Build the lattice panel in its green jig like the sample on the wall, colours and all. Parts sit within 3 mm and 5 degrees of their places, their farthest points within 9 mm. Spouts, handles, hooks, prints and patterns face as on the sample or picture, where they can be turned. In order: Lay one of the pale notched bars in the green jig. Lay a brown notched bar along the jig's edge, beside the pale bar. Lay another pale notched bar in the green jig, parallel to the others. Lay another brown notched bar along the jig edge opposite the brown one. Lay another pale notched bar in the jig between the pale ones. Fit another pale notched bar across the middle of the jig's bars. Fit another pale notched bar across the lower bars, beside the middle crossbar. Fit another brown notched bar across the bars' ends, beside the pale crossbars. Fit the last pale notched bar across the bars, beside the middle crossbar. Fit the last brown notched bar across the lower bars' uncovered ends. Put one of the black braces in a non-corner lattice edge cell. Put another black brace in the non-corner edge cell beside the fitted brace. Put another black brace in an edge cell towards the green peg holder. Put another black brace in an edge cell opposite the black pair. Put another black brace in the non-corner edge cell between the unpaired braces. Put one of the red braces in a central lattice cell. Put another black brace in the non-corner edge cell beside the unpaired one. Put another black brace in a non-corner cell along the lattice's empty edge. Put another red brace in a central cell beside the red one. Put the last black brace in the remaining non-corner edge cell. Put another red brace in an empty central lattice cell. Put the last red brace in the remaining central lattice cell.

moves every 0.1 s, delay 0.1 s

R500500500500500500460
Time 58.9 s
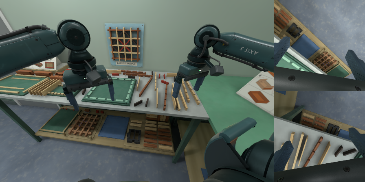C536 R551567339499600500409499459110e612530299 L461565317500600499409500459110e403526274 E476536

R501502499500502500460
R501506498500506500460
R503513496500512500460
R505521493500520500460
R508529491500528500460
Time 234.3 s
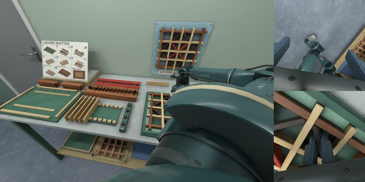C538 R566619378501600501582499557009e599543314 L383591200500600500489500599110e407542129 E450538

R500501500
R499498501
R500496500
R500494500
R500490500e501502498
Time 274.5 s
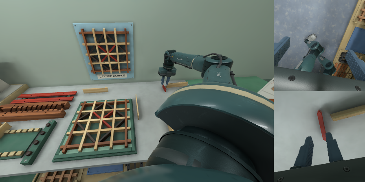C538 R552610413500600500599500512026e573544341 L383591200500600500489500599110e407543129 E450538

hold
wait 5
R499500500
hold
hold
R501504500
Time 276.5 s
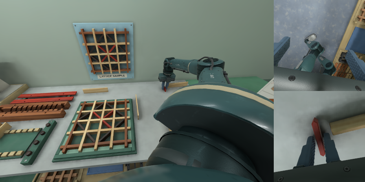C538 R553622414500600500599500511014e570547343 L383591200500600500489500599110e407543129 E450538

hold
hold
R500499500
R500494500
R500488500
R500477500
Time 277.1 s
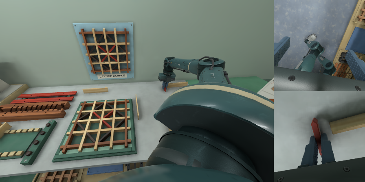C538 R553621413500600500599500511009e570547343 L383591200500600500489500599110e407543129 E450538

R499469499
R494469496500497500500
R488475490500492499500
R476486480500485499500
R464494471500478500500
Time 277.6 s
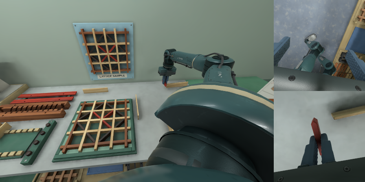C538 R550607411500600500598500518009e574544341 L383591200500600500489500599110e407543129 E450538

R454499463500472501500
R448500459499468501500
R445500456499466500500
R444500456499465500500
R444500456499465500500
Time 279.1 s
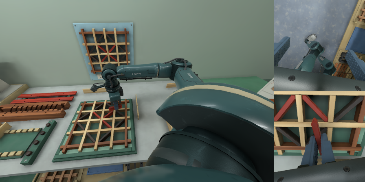C538 R467606346500600499462500593009e545552352 L383591200500600500489500599110e407543129 E450538

R450500461500469500500
R458502468500475500500
R469505477500481501500
R483509487499489501500
R493510494499495500500
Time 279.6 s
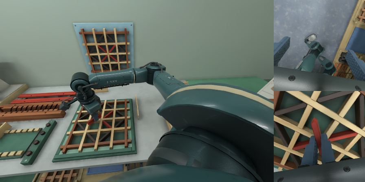C538 R445608330500600499425500566009e518556352 L383591200500600500489500599110e407543129 E450538

R498507498
hold
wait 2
R499502500
R499504499
R498508499501500501500
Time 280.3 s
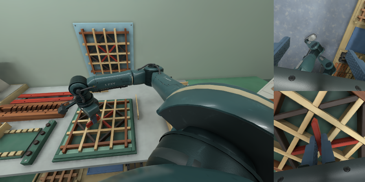C538 R444611329500600499424501564009e516557351 L383591200500600500489500599110e407543129 E450538

R498510499
R499513499
R500515499
R500516500e499503499
R500517500
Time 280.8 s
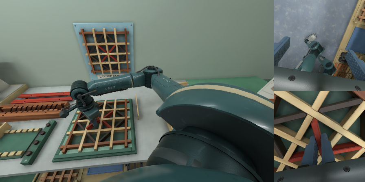C538 R443616328499600500424500564009e516559350 L383591200500600500489500599110e407543129 E450538

R500515500
R500511500
R500507500
hold
R500507500499500500500
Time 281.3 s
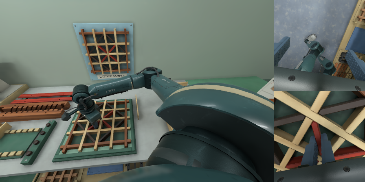C538 R443620329499600500424499565009e515560350 L383591200500600500489500599110e407543129 E450538

hold
R500506500499500500512
R500503500
R500501500500500500500
R499496500
R500496500
R500494500
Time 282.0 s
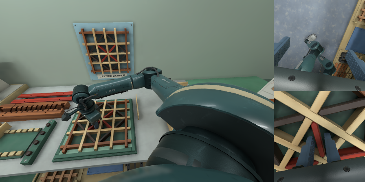C538 R443620328499600500424499565021e515560350 L383591200500600500489500599110e407543129 E450538

R500489500
R500480500
R501472500500500500539
R505469502500501500500
R511472503500502500500
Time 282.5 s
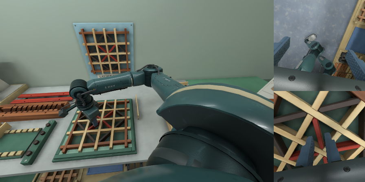C538 R443612328499600500424499565026e516557351 L383591200500600500489500599110e407543129 E450538

R524478506500504500500
R536483509500507500500
R550485512500509500500
R559485514499511500500
R564485515499512499500
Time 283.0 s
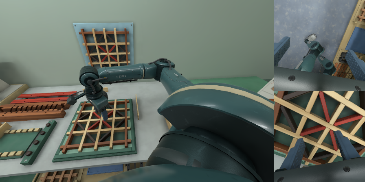C538 R458600332498600500430499571060e530552353 L383591200500600500489500599110e407543129 E450538

R564485515499512499500
R564485516500512499500
R563485516500511499500
R556487514499510499500
R546489511499509499500
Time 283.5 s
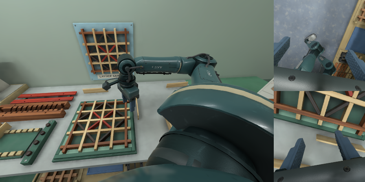C538 R494591341499600500448499585060e572543342 L383591200500600500489500599110e407543129 E450538

R532492508499506499500
R520495505500504499500
R509498503
hold
R500500500
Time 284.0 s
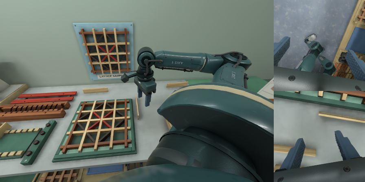C538 R506588344500600500455500589060e581540336 L383591200500600500489500599110e407543129 E450538

R500500500
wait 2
R494502502500504500500
R486505505500509500500
R473510510500517500500
R461514515500524500500
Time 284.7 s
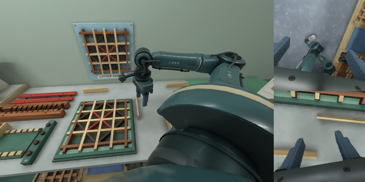C538 R501590346500600500467500594060e575542340 L383591200500600500489500599110e407543129 E450538

R449517520500532500500e451512529
R441520523500537501460e443514526
R437520524501540501460e438514522
R437522523501540500460
R441519522501537500460
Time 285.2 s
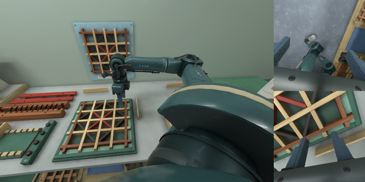C538 R471600357500600499530501595037e546549352 L383590200500600500489500599110e407543129 E450538

R449518519501532501463
R462519514501524501500
R475519510501516501500
R488516506500508501500
R496512503500503501500
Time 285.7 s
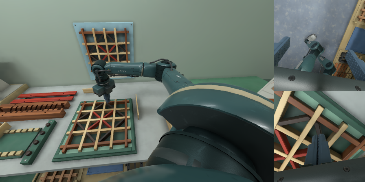C538 R454609363500600499563500578000e529553353 L383590200500600500489500599110e407543129 E450538

R500507501
R500502500
hold
hold
R500502500
R500504500
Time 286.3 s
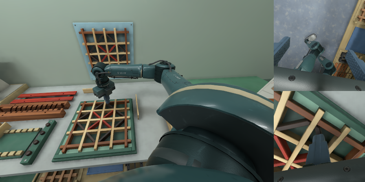C538 R454612364499600499564501577000e528555353 L383590200500600500489500599110e407543129 E450538

R500506500
R500505500
R500505500
R500504500
R500505500
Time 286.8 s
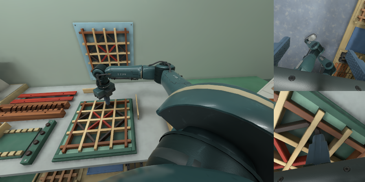C538 R454614364499600500564501577000e528555353 L383590200500600500489500599110e407543129 E450538

R500506500
R500508500
R500510499
R500510499
hold
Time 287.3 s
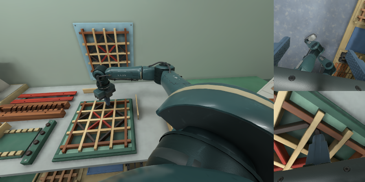C538 R453615364499600500564501577000e528556353 L383591200500600500489500599110e407543130 E450538

R500511499
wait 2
R500505500
R500500500500500500500
R500495500
R500490500
R499482500500503500500
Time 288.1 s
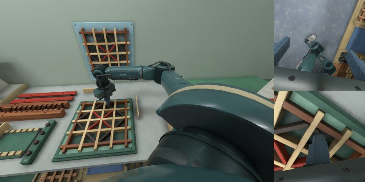C538 R454614364499600500564500577000e528556353 L383590200500600500489500599110e407543129 E450538

R498479500500507500500
R496483500500514500500
R494490499500523500500
R491496499500533500500
R489499499500540500500
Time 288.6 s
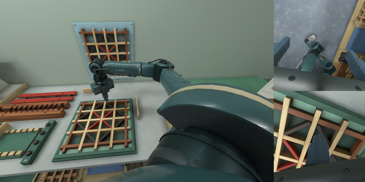C538 R451606364500600500585500552000e526553353 L383590200500600500489500599110e407543129 E450538

R489500499500545500500
R489500499500546500500
R489500499500547500500
R488500499500546501500
R489500499500542501500e491500498
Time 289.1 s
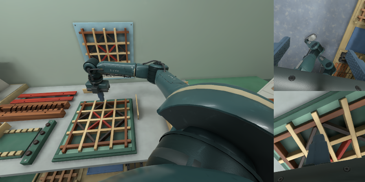C538 R446606363500600500598500482000e521555352 L383590200500600500489500599110e407543129 E450538

R491502499500536500500e491500498
R493506499500527500500e493502498
R495512499500517500500e496506498
R498512500500509500500e498505499
R500511500
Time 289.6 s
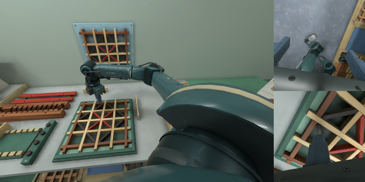C538 R442610363500600500577500437000e516556351 L383591200500600500489500599110e407542129 E450538

hold
R500502500
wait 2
R500503500
R500505499
R500506499
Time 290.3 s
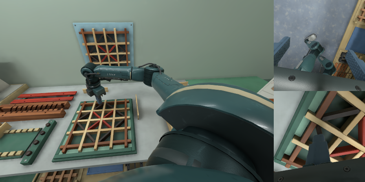C538 R442612363500600500577500436000e516557351 L383591200500600500489500599110e407543129 E450538

R500505499
R500505500
R500504500
R500505500
R500506500
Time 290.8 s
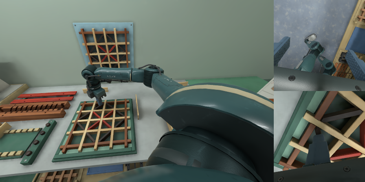C538 R442615362500600499577499436000e516559351 L383591200500600500489500599110e407543129 E450538

R500508500
R500509500
R500510500
R500511500
hold
hold
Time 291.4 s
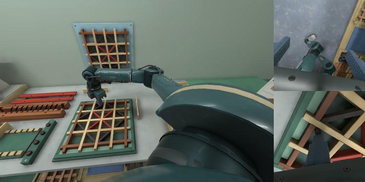C538 R442616363500600500577500436000e516559351 L383591200500600500489500599110e407543130 E450538

R500506500
R500500500500500500500
R500494500
R500488500
R502478499
R506472498500499500540
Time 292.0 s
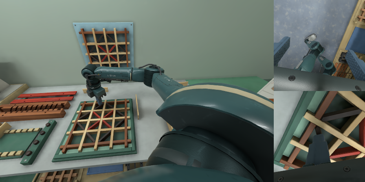C538 R442611362500600500577500436000e517557351 L383591200500600500489500599110e407543129 E450538

R518473495500496500540
R531479492500493500540
R547483487500490500540
R559485483499488499539
R567485480499486499500
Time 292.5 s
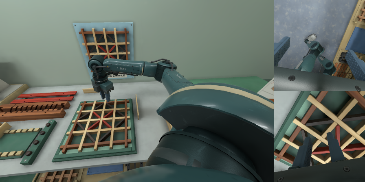C538 R457600358499600500583501445035e529553353 L383591200500600500489500599110e407543129 E450538

R569484480499486499500
R570484479499485499500
R569484480499485499500
R563485481499487499500
R553487484499489499500
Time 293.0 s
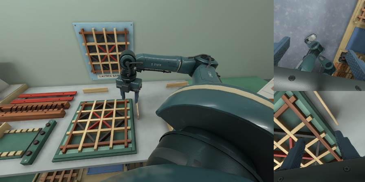C538 R492592348499600500595501468060e564546346 L383591200500600500489500599110e407543129 E450538

R537491489499492499500
R523495493499494499500
R511498497
R504500499500499500500
hold
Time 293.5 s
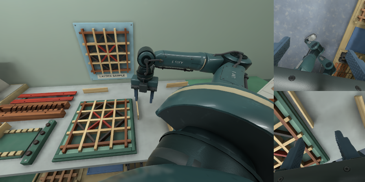C538 R506588344500600500598500478060e581539336 L383591200500600500489500599110e407543129 E450538

hold
R494501500500501500500
R486503500500503500500
R473506500500505500500
R461509500500507500500
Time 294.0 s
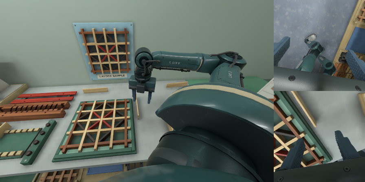C538 R503589344500600500597500476060e578540338 L383591200500600500489500599110e407543129 E450538

R447512499500508500500e447517530
R439514498500510500460e437517528
R435514498501511500460
R434514498501511500460
R434514498500511501460
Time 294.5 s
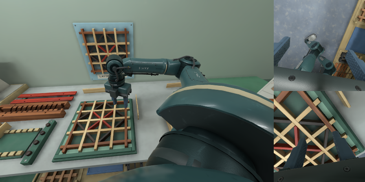C538 R470597343501600499591499458042e544551352 L383591200500600500489500599110e407543129 E450538

R434514499500511501460
R434515499500511501467
R434514499501511501500
R439513499501510501500
R446512499500509501500
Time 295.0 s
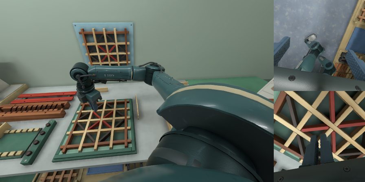C538 R437604341501600499581499442000e511557350 L383591200500600500489500599110e407543129 E450538

R460514500500507501500
R473516500500505501500
R487515501
R495512501
hold
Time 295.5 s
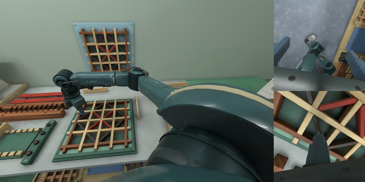C538 R424611341501600498577499436000e499559345 L383591200500600500489500599110e407543129 E450538

R500502500
hold
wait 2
R500502500
R500504500
R500506499
